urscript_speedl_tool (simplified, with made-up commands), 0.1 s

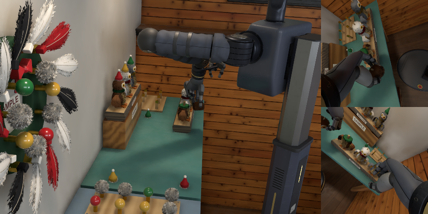R 324 568 1930, 0 100 0, -100 0 -4, 14, tips 14 26 125, 15 68 125, 6 43 74, -10 41 66, -21 39 59. L 209 628 1636, 11 92 -38, 24 -40 -89, 36, tips 15 -21 124, 24 -72 125, 6 -72 125, -10 -42 56, -22 -42 51. Base. Camera 775, 2 37 93, 100 -5 0

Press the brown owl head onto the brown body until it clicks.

right: speedl(in_tool([0.000, 0.000, 0.000, 0.00, 0.00, 0.00]), a=5)
right: rq_move(217)
right: set_thumb([0.000, 0.000, 0.000])
right: set_index([0.000, 0.000, 0.000])
right: set_middle([0.000, 0.000, 0.000])
right: set_ring([0.000, 0.000, 0.000])
right: set_little([0.000, 0.000, 0.000])
left: speedl(in_tool([0.001, -0.052, -0.071, -0.07, -0.55, 1.21]), a=5)
left: rq_move(199)
left: set_thumb([0.000, 0.000, 0.000])
left: set_index([0.000, 0.000, 0.000])
left: set_middle([0.000, 0.000, 0.000])
left: set_ring([0.000, 0.000, 0.000])
left: set_little([0.000, 0.000, 0.000])
set_base([0.000, 0.000, 0.00])
